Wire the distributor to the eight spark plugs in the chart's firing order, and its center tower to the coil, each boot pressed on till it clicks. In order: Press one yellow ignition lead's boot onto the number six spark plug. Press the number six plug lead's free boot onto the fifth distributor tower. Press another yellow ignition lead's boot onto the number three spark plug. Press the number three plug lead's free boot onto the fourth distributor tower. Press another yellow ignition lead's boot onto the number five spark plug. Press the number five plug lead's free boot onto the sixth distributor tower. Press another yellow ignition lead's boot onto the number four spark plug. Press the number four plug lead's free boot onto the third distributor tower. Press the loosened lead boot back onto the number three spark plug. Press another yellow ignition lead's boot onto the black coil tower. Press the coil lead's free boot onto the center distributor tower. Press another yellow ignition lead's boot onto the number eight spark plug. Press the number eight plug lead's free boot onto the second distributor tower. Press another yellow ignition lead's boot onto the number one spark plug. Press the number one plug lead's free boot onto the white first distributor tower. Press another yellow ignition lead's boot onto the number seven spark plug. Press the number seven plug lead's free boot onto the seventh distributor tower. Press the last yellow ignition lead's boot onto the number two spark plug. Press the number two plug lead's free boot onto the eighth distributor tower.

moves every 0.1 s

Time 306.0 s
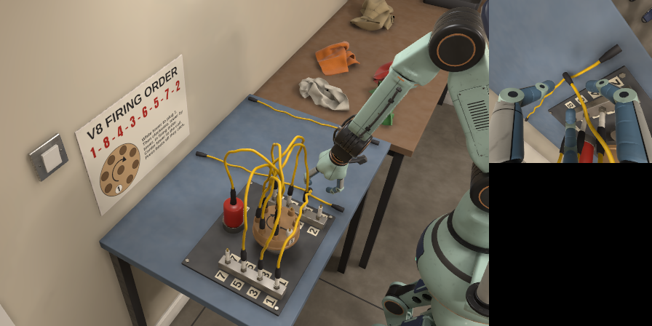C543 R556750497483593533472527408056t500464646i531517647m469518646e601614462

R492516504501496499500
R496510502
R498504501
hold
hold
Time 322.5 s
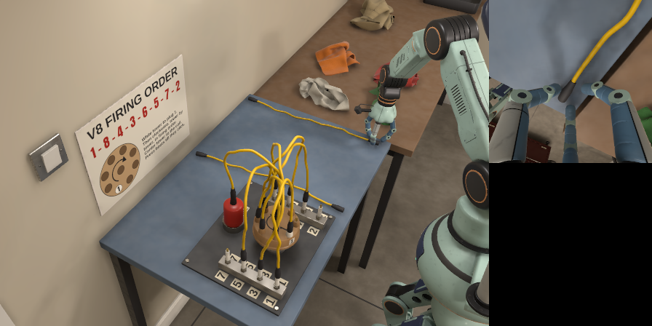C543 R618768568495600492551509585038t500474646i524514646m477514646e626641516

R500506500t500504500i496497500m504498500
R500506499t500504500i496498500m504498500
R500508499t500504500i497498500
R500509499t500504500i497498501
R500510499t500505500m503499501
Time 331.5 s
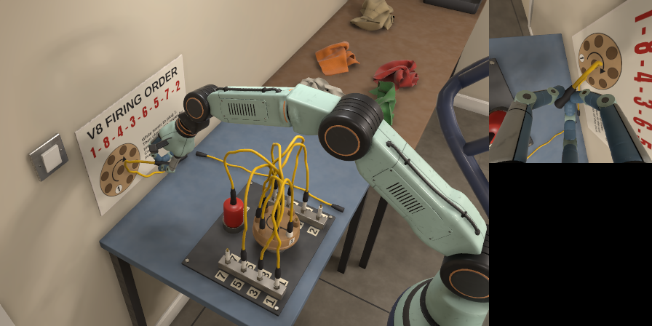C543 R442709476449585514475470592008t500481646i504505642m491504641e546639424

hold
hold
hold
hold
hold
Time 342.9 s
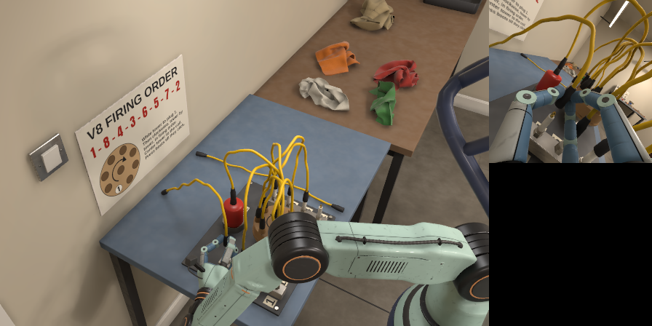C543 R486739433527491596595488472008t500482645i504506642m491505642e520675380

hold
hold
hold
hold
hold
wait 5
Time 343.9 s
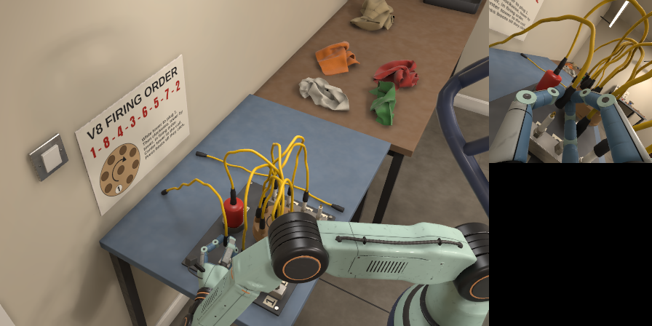C543 R486739433527491596595488472008t500482645i504506642m491505642e520675380

hold
hold
hold
hold
hold
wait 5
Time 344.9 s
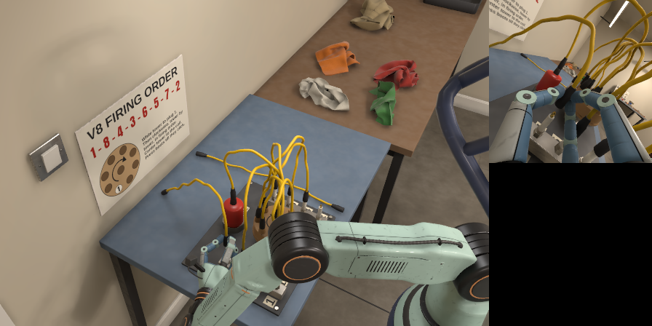C543 R486739433527491596595488472008t500482645i504506642m491505642e520675380

hold
hold
hold
hold
hold
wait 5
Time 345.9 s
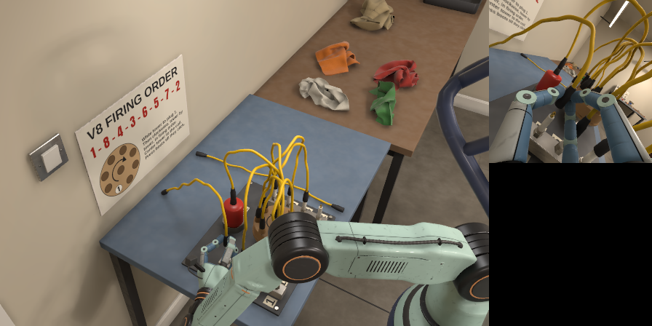C543 R486739433527491596595488472008t500482645i505506642m491505642e520675380

Rm504485494
hold
hold
hold
hold
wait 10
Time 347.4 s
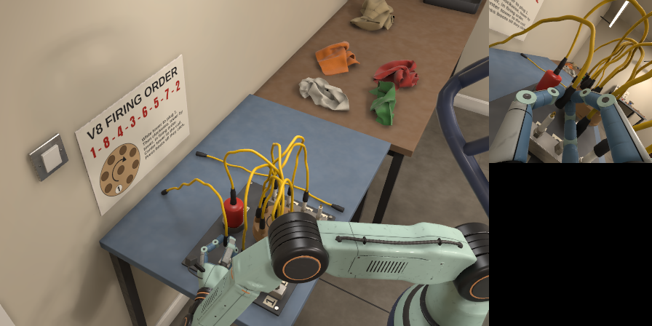C543 R486739433527491596595488472008t500482645i505506642m491505642e520675380

hold
hold
hold
hold
hold
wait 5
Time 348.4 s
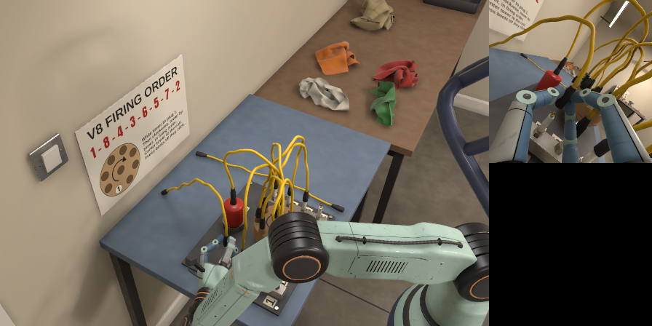C543 R486739433527491596595488472008t500482645i505506642m491505642e520675380

hold
hold
hold
hold
hold
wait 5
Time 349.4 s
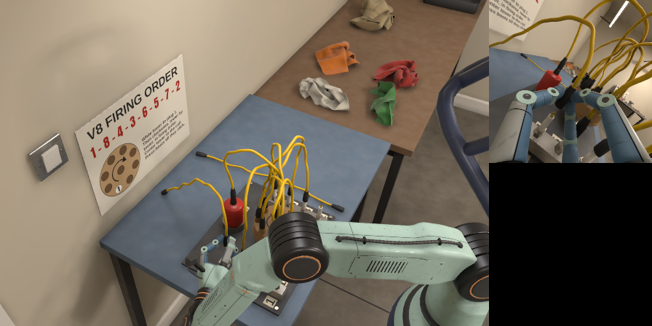C543 R486739433527491596595488472008t500482645i505506642m491505642e520675380

hold
hold
hold
hold
hold
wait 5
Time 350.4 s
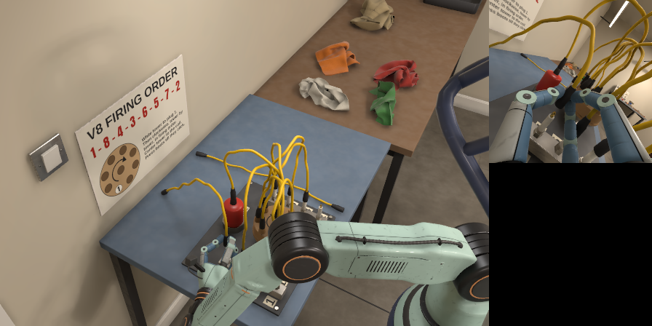C543 R486739433527491596595488472008t500482645i505506642m491505642e520675380

hold
R500502499
R500504498
R500505497500501499500
R500505498
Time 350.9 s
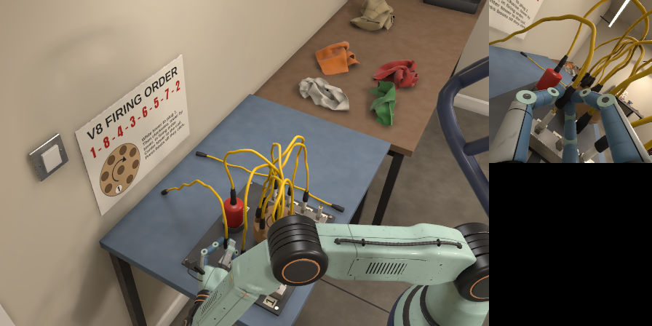C543 R486741432528491596595487471008t500482645i505506642m491505642e519677380

R500505499501500500500
R501505501
R502504502
R502503503
R502503503
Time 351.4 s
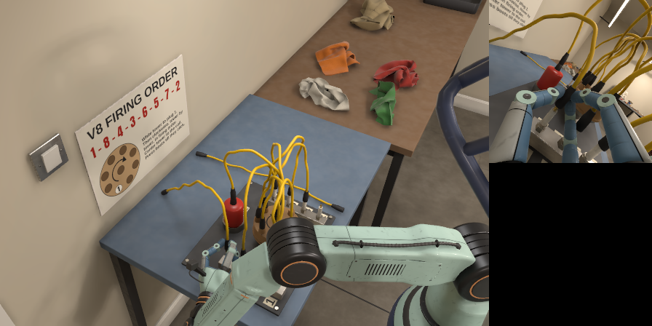C543 R487743433528490596595488471008t500482645i505506642m491505642e519679380

R501503502
R500503501
R500504500
R500506500
R500508500
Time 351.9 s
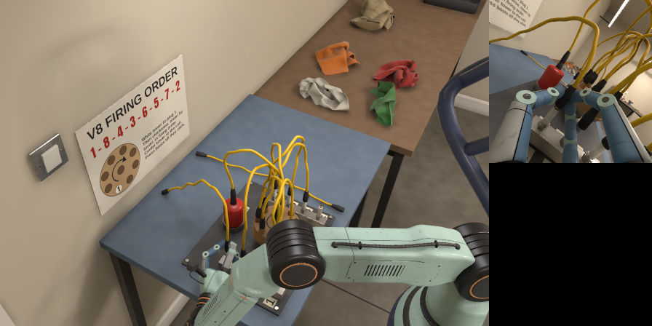C543 R487745433528490595595488471008t500482645i505506642m492505642e519680380

R500511500
R500512500
R501510500499500499500
R501507500t500524487i480487483m515490487
R501505500
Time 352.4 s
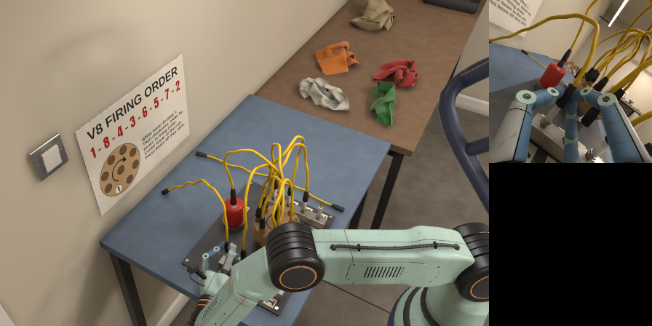C543 R487746433528490595595489471008t500482645i506506642m494506641e518683380

R501503500
hold
hold
hold
R501500500
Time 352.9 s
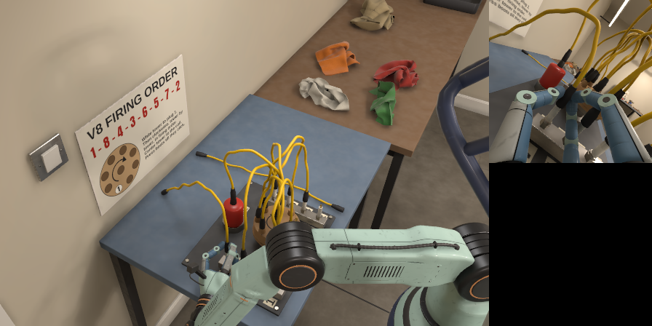C543 R487746433528490596595488471008t500482645i505506642m494506641e519682380

R501497500
Ri483486485m515489487
hold
Ri485486486m517490487
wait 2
R501500499t500512494i492492494m509494494
R501501499t500499500i499500500m500499500
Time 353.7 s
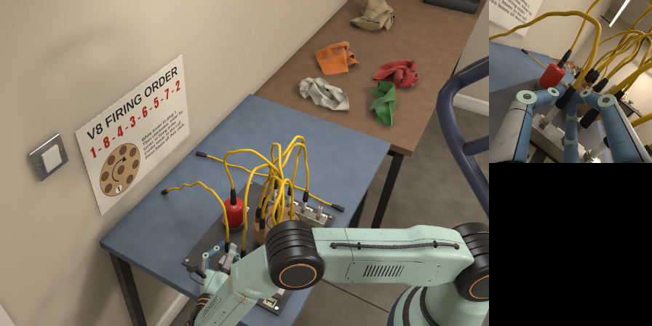C543 R487746433528490596595487471008t500482646i504507642m492506641e519681380

R501502500t500498500i502501500m498501500
Rt500496500i503502500m496502500
R500501500t500490500i513507502m489506502
Rt500482500i523511503m482509504
R500500498t500487501i522509504m483509505
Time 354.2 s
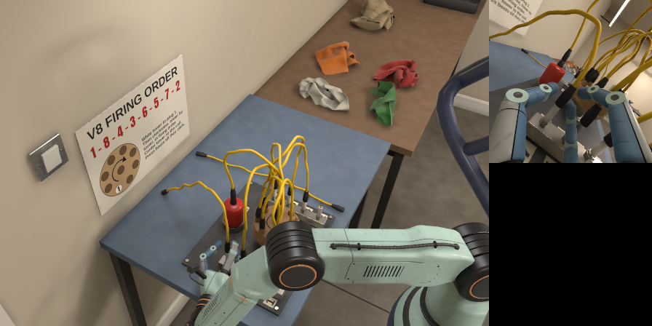C543 R487746433528490596595487471039t500467646i520515644m480512644e519682380

R499500497t500494500m487506503
R498501493m491505502
R497501487t500501500i503501501m493505502
R495501478500498498500m494505501
R492501469499497496500m498503500
